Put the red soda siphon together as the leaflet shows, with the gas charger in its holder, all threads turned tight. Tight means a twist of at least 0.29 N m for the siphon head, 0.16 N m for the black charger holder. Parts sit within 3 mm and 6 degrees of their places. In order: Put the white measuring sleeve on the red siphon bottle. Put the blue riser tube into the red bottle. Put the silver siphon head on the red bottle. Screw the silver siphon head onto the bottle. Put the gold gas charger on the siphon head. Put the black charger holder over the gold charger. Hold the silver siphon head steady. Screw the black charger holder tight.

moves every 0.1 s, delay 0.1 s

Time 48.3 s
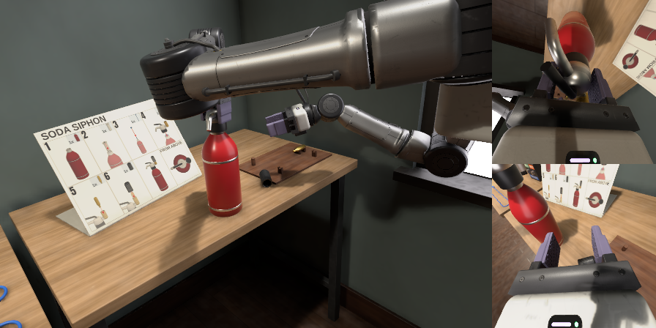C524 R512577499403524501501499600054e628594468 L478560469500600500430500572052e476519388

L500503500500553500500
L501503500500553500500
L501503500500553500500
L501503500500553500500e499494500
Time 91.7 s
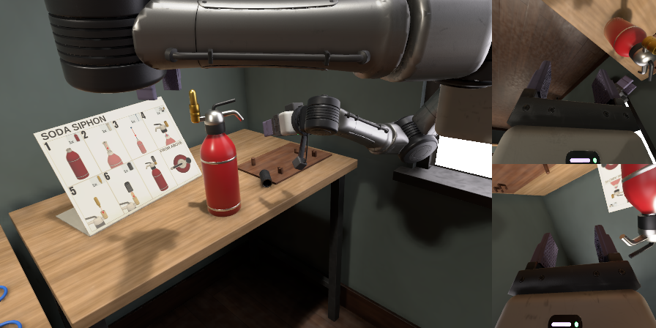C524 R517572477452541577413484454064e606585475 L458532423500600500541500591070e469499343

R499526522480504492500
R497526522480505492500
R496526522480505492500
R495525522480505491500
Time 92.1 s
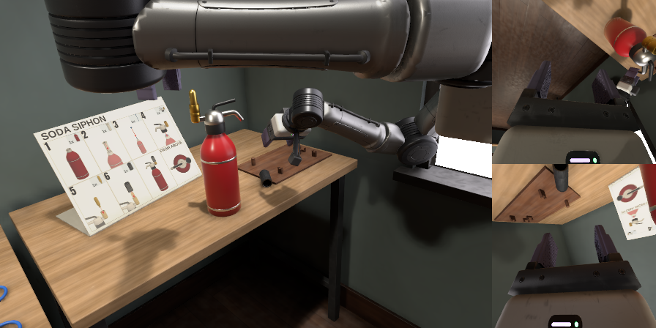C524 R516584487464568564408483465064e607586474 L458532423500600500541500591070e469499343

R493525523481506491500
R492524522481506491500
R491524522481506491500
R490524523481506490500e477482509
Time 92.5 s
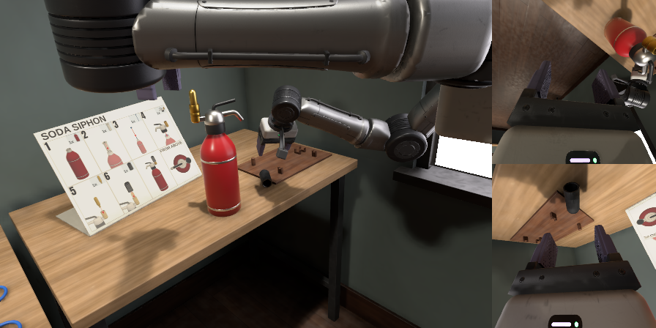C524 R513595497480588543403489478064e600583474 L458532423500600500541500591070e469499343

R490522522482506491500
R490519520484505492500
R493514513488504494500
R496509508493502496500
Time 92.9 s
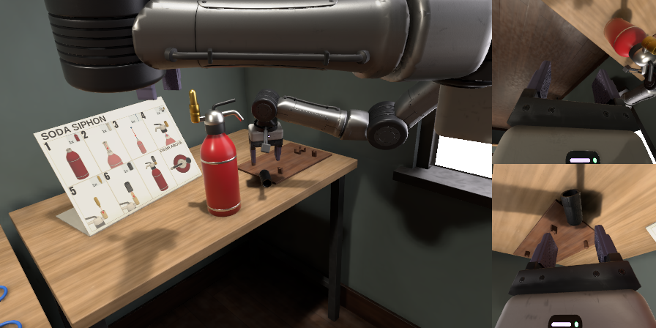C524 R508605506496598520401498488064e590575477 L458532424500600500541500591070e469499343

R499504504497501498500
hold
R500500500
hold
R500502500500500500486
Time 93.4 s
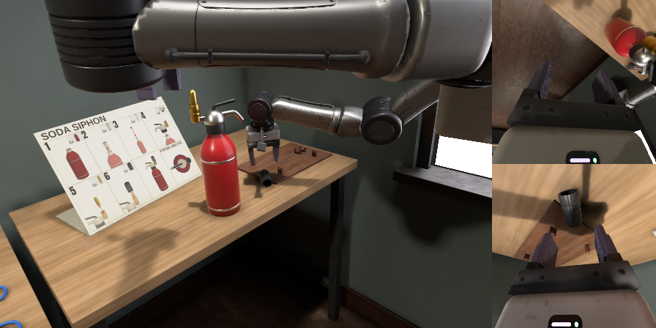C524 R508606507499599515401500489064e586571478 L458532423500600500541500591070e469499343

R500506500
R500512501500500501500
R500521502
R500526502
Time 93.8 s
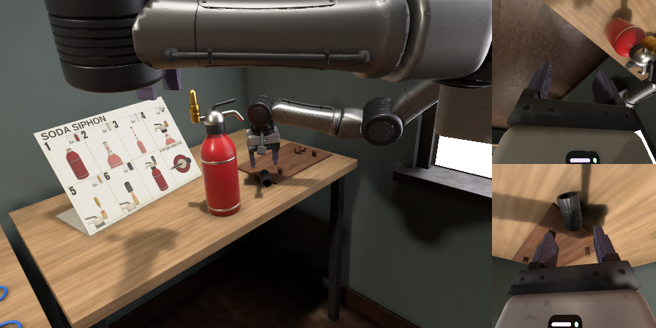C524 R508610508498599515401500489056e587572478 L458532423500600500541500591070e469499343

R500525502501499500500
R500521502
R500514502
R500507501500500501476
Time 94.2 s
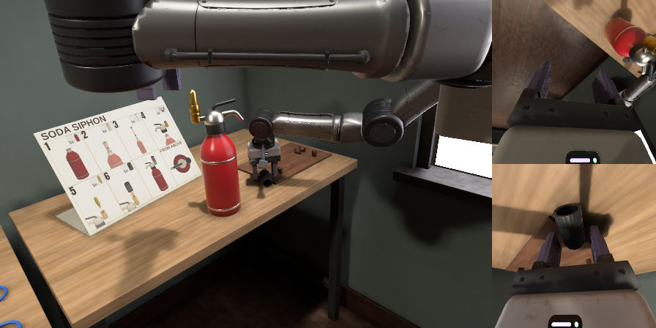C524 R508621508498599516401500489050e587572477 L458532423500600500541500591070e469499343

R499503501
R500503500
hold
R500500500
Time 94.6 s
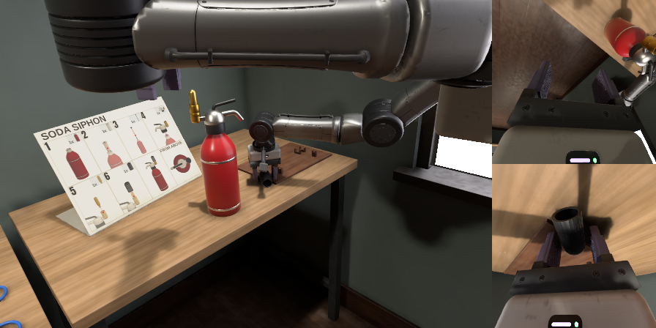C524 R508622509497599516401499489046e587572476 L458532423500600500541500591070e469499343

hold
hold
hold
hold
R500494500500500500490
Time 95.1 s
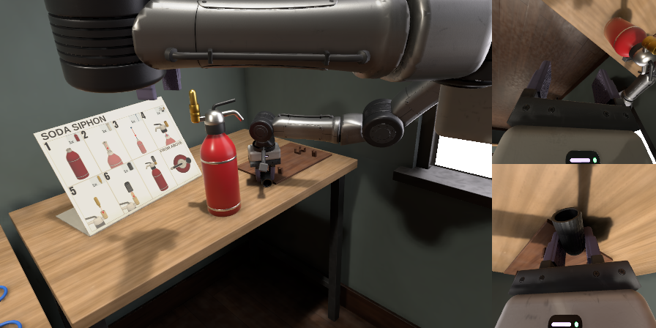C524 R508622509497599516401499488033e587572476 L458532423500600500541500591070e469499343

R499486500
R499475500502499501500
R498464500504498503500
R497455499507495505500
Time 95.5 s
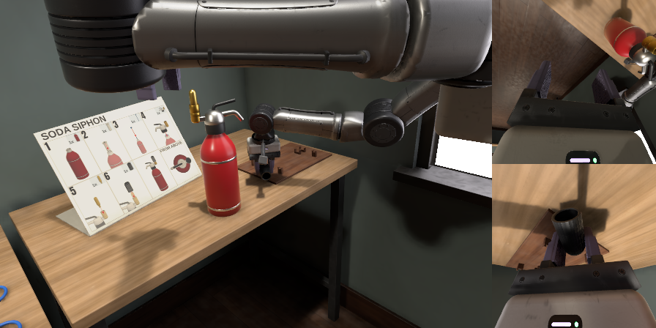C524 R507614509495598518401498487033e587573477 L458532423500600500541500591070e469499343

R494449498510492508500
R493446498512491510500e507502506
R493445498512491511500e505500506
R491446496513491511500e502496508
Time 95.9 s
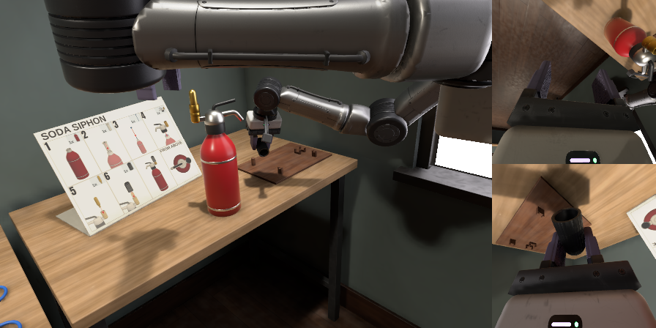C524 R505591508480593531404488475033e591573480 L458532423500600500541500591070e469499343

R490447496514491510500e499493509
R488447494514491510500
R487448491514491510500
R485450489515491510500
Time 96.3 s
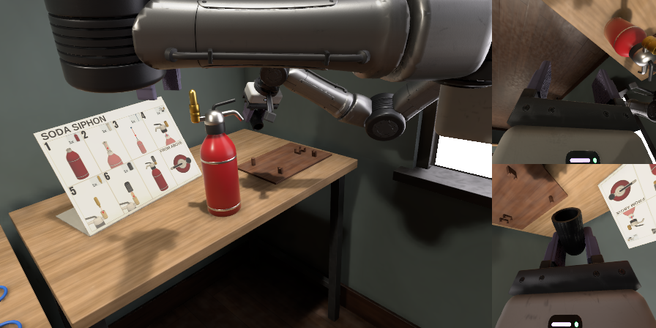C524 R500568505460580545411479459033e591571484 L458532423500600500541500591070e469499343

R484453488516492509500
R482454485516492509500e488487503
R480456483516492510500e486487501
R477458481517493510500e485486500
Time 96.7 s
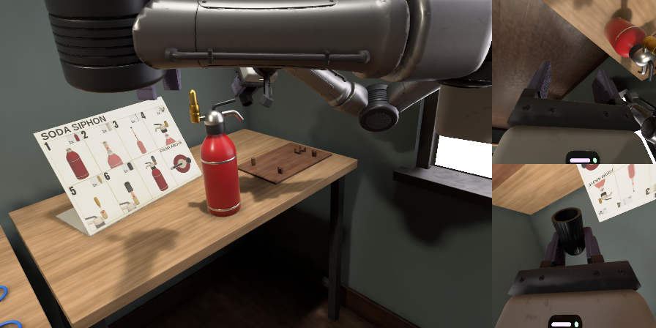C524 R493547499444561556421479443033e587565487 L458532423500600500541500591070e469499343

R476461479517494509500
R474464476517494509500
R473467474517494509500
R471471472517495508500
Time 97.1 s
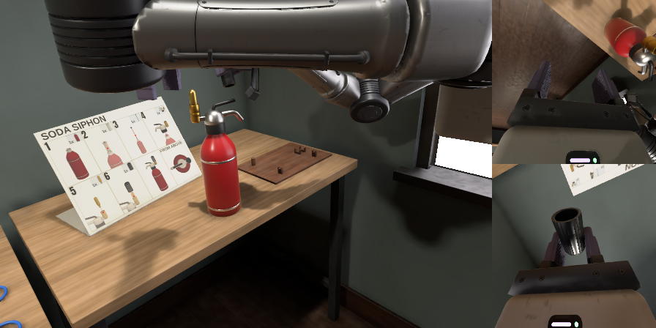C524 R483530489431537563429484431033e579558486 L458532423500600500541500591070e469499343

R469474469518496508500
R467480467518496509500
R467486466517496508500
R475500474513497506500
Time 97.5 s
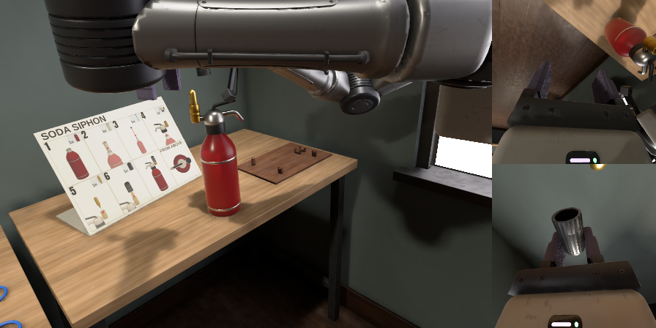C524 R469520475424510564435495424033e571551481 L458532423500600500541500591070e469499343

R486512485508498504500
R495516494
R499513499
R499507500500500500500
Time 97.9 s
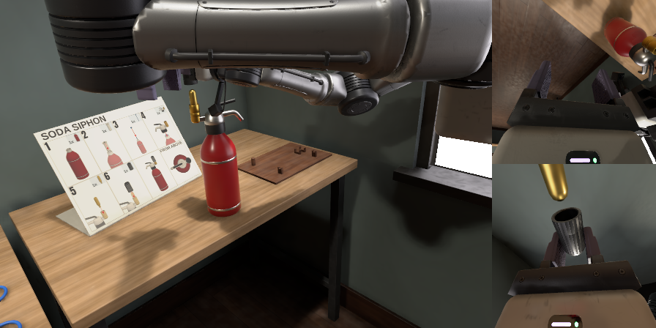C524 R464524469423500563437500423033e568550476 L458532423500600500541500591070e469499344

R500502501
hold
hold
hold
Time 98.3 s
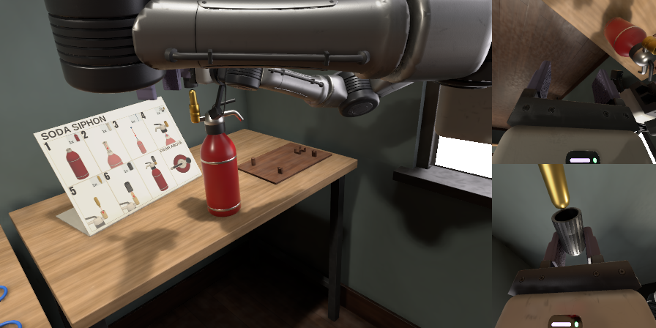C524 R464525469423499563437500423033e568551476 L458532423500600500541500591070e469499343

R500502500
R500505501
R500506501500500499500
R500505500
R500505500
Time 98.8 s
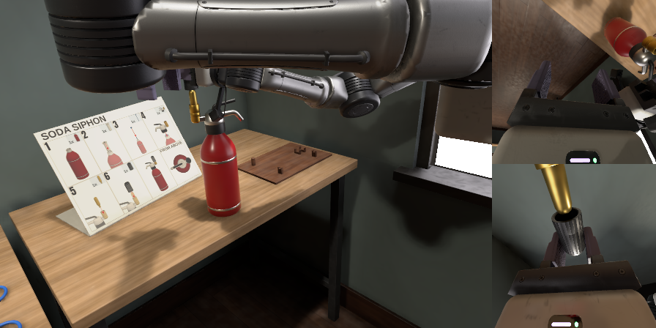C524 R464527469423500563437500423033e568552476 L458532423500600500541500591070e469499343

R500506500
R500506500
R500505500
R500505500
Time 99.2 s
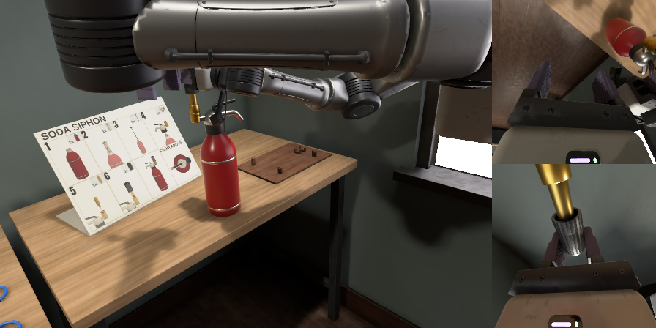C524 R464529469423500563437500423033e569553476 L458532423500600500541500591070e469499343

R500505500
R500505500
R500505500
R500505500
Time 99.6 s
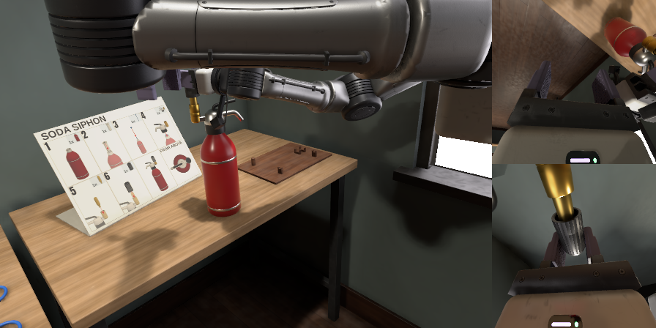C524 R464532469423500563437500423033e569554476 L458532423500600500541500591070e469499343

R500505500
R500506500
R500506500
R500505500
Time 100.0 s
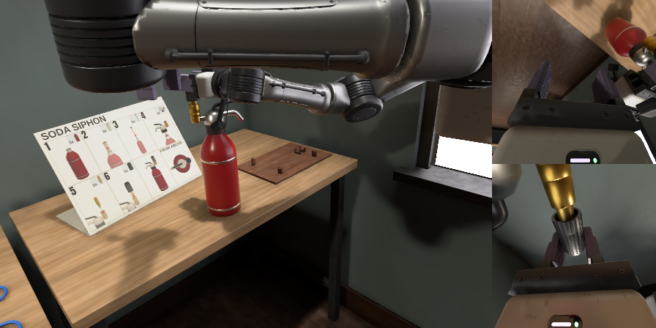C524 R464534469423500563437500423033e570555476 L458532423500600500541500591070e469499343

R500505500
R500505500
R500505500
R500505500
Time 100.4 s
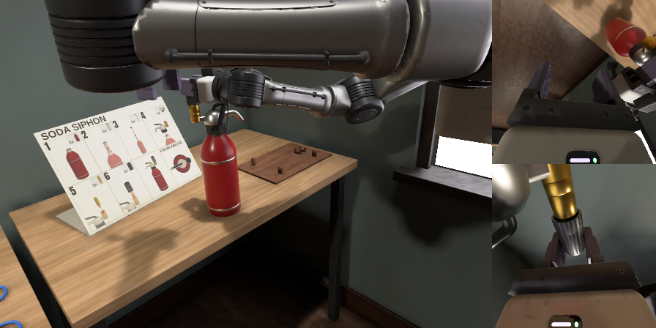C524 R464536469423500563437500423033e571555475 L458532423500600500541500591070e469499343

R500506500
R500506500
R500505500
hold
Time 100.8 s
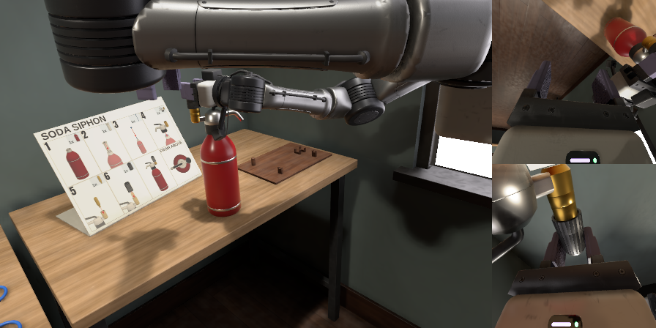C524 R464538469423500563437500423033e571556475 L458532423500600500541500591070e469499343

R500500500
hold
hold
hold
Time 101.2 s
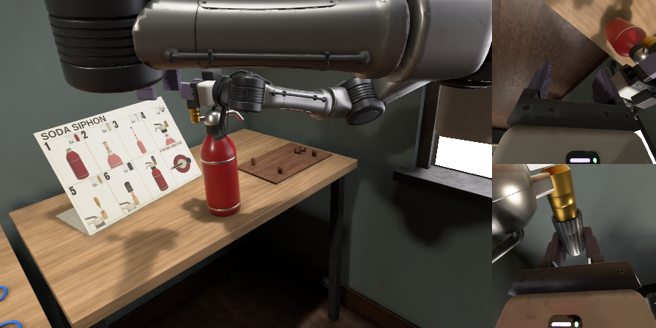C524 R464538469423500563437500423033e571556475 L458532423500600500541500591070e469499343

hold
hold
R500500500499500500525
hold
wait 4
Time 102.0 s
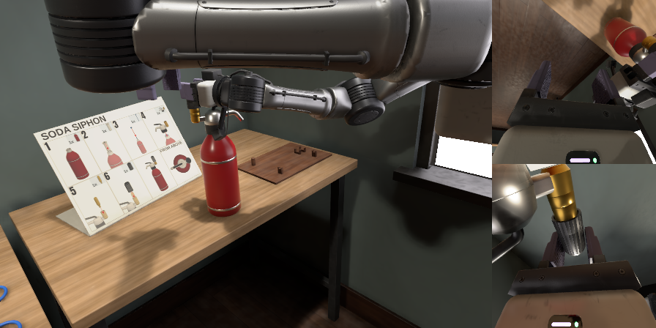C524 R464538469423500563437500423040e571556475 L458532423500600500541500591070e469499343

hold
hold
hold
hold
R504500497 L502485508500488500481
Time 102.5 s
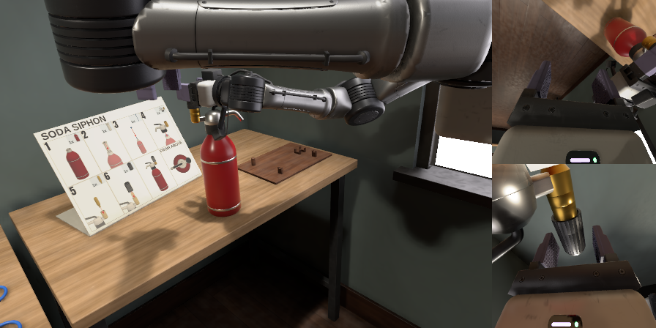C524 R464538469423500563437499423058e571556475 L458532423500600500541500591070e469499343

R509499493 L504472519500476500500
R516498487 L507471535500470500500
R523498480500501500512 L509478547500468500500
R528502473500502499500 L511488554500468500500e507486553
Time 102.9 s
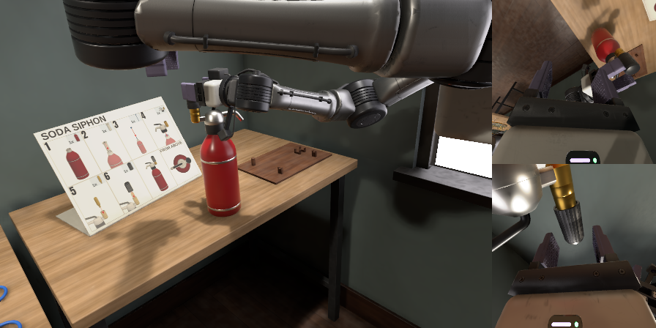C524 R469538465423500563437499423058e573558475 L460521435500600500506500600063e469494353

R530509468499503498500 L512499556500468500500
R529522470497505497500 L511512554500468500500
R526535479496506495500 L510523549500468500500
R516544500496507495500 L508530536501470500500
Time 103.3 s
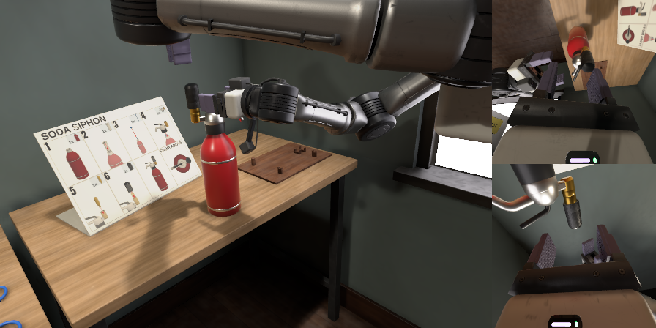C524 R482544452426505567432500426070e576566470 L464523458501600500458500591051e472491376

R505545521496507496500 L505531523501475500500
R498539529497505497500 L501521511500485501500
R496528526498503498500 L500507503500495501500
R497515515
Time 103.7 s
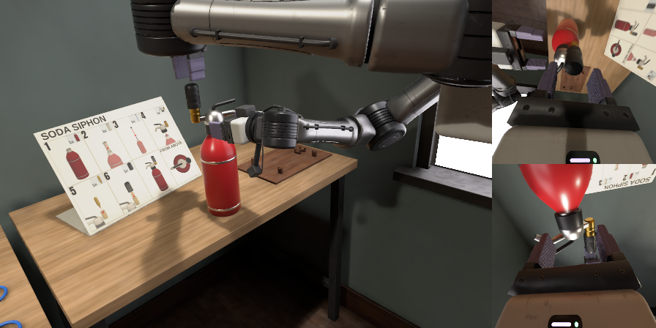C524 R484562461433513573426500432070e582572469 L466533467500600500433500574051e475496387

R498504504499500499500 L499500499
hold
hold
R498500502
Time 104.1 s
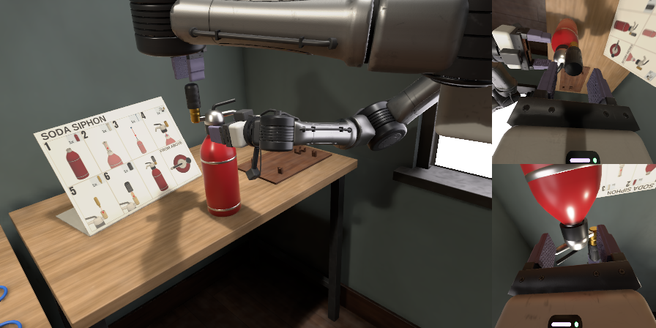C524 R483564463433514573426500433070e583572470 L466533467500600500433500574051e475497386

R496501505 L500502500
R492501510 L500508500e500500499
R488501514 L500516500500500499500
R486502515500500501500 L500522500
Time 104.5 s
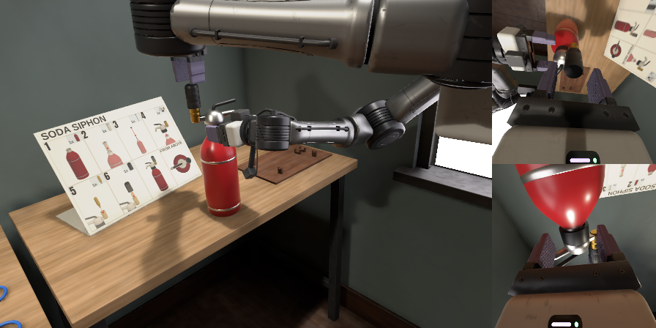C524 R480565466433514573426501433070e582572471 L466535467500600500433500574051e475497386

R487502514 L500524500
R491501511 L501520500
R495501506500500500474 L501512500500500500475
R498501503 L500506500
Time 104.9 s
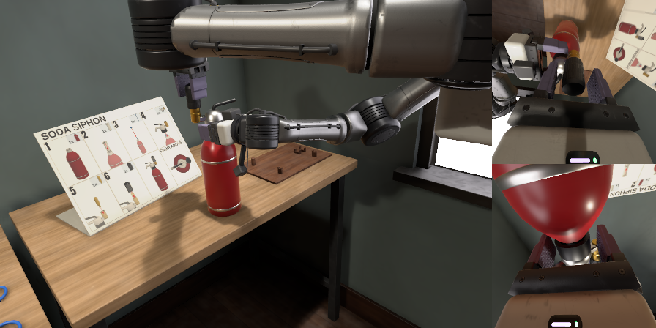C524 R475565471433513573426500433069e580569472 L466544467501600500433500574051e474501386

R498500502 L499503500
hold
hold
hold
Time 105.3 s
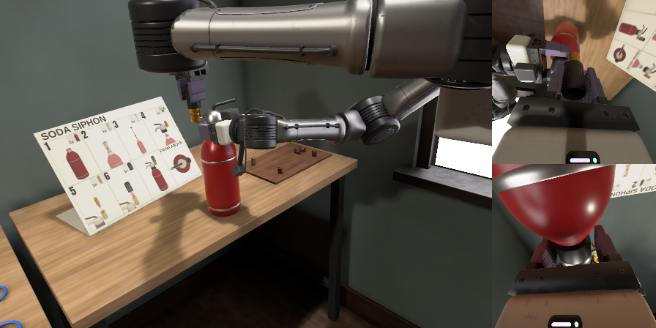C524 R475565472433513573426500433058e579569472 L466545467501600500433500574033e474502386

hold
L500500501500500500491
hold
hold
L500500500500512500500
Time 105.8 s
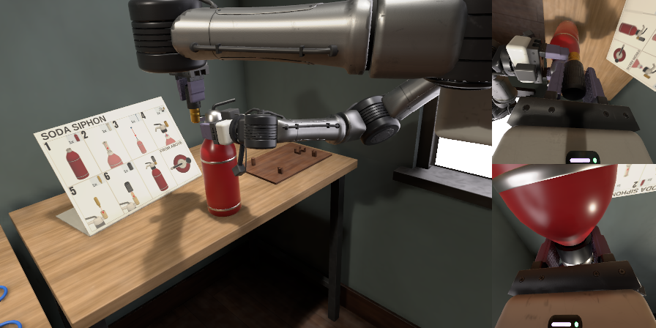C524 R475565472434513574426500433052e579569472 L466545467501600500433500574033e474502386

L500500500500526500500
L500500500500539500500e500499500
L500500500500547500500
L500500500500551500500
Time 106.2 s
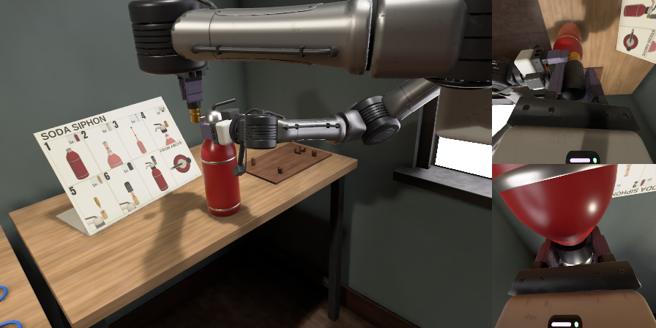C524 R475565472434513574426500433052e580569471 L466546467501600500463500593032e474503386

L500500500500552500500e501500501
Re499501502 L500500500500552500500
L500500499500552500500
L501500499500552500500
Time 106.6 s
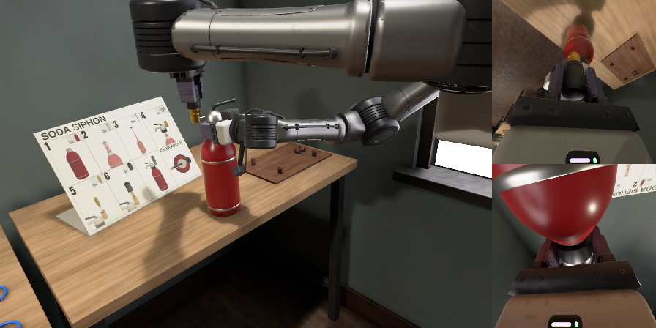C524 R475565472434513574426500433052e579569472 L466546467501600500538500592032e475502386

L500500500500550500500
L500500500500544500500
L500500499500534500511
L500500499500521500500
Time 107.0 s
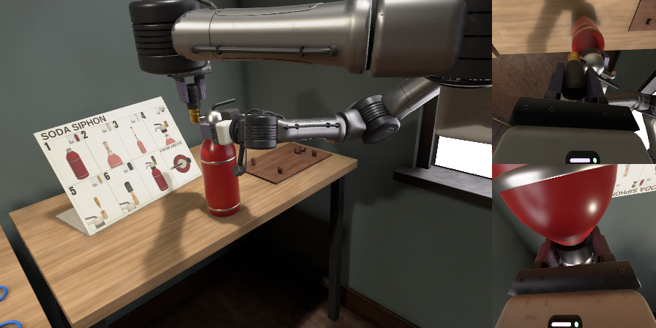C524 R475565472433513573426500433052e579568472 L466546467500600500591500542032e475503386

L500500500500510500500
hold
hold
hold
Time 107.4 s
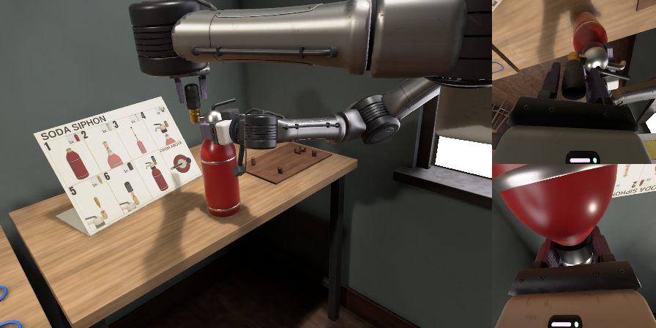C524 R475565472433513573426500433052e579568472 L466546467500600500597500523043e474504386

hold
L500500500500487500500
L500500500500473500500e500498499
L500500500500460500500
L500499500500451500500e500497500
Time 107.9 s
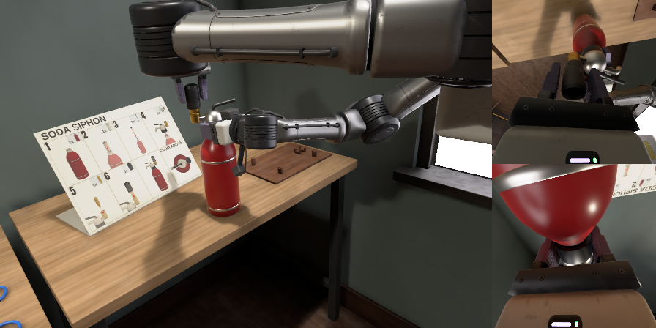C524 R475565472433513573426500433052e579568472 L466546467500600500591500542043e474503386

L500500499500447500500
L500500500500446500500
L500501500500446499500e500498500
L500500500500446500500
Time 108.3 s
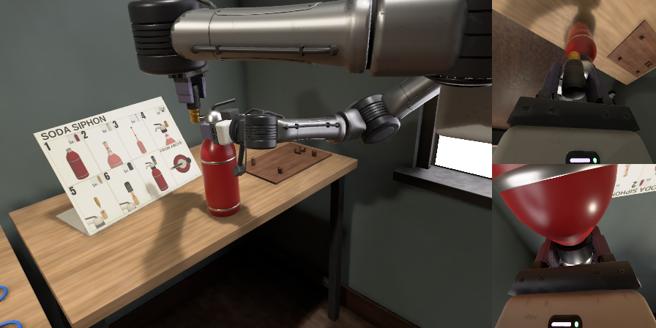C524 R475565472433513573426500433052e579568472 L466546467500600500535500593043e474503386

L499499500500445500500
L500500500500446500500
L500500500500447500500e500497500
L500500500500446500500
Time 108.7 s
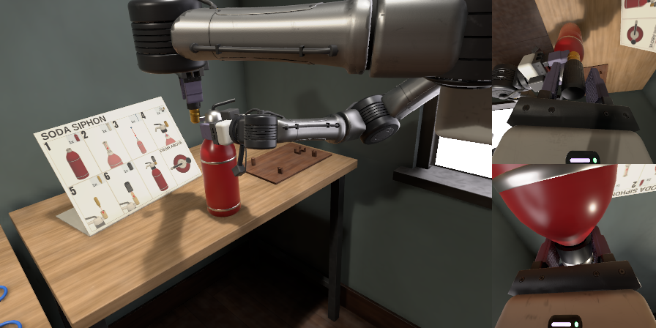C524 R475565472433513573426500433052e579568472 L466546467500600500456500590043e474503386

L500500500500446500500
L500500500500446500500
L500500500500446500500e500498500
L500500500500446500500
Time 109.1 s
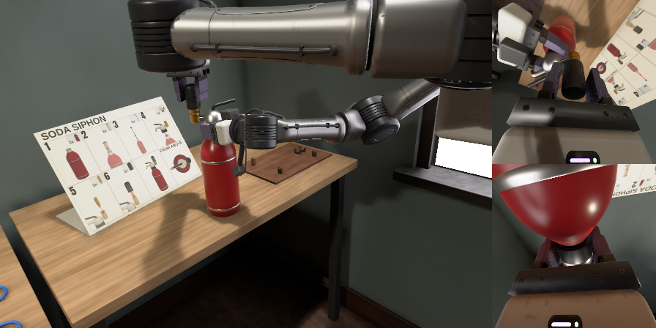C524 R475565472433513573426500433052e579569472 L466546467500600501404500529043e474502386

L500499500500446500500
L500500500500446500500e500499499
L500500500500446500500
L500500500500446500500e501496500
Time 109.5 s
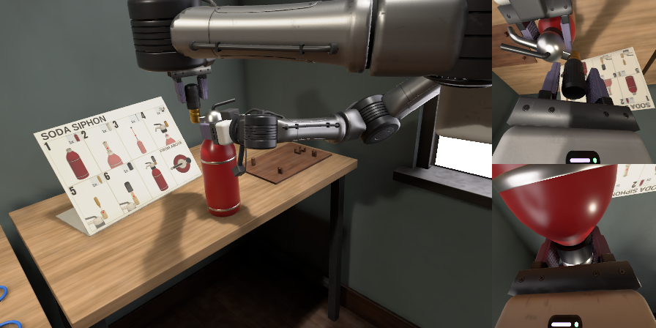C524 R475565472433513573426500433052e579568472 L466545467499600500413500450043e474502386

Re499503501 L500501500500446500500
L500499500501446500500
L500499500501446500500
L499501500500446500500
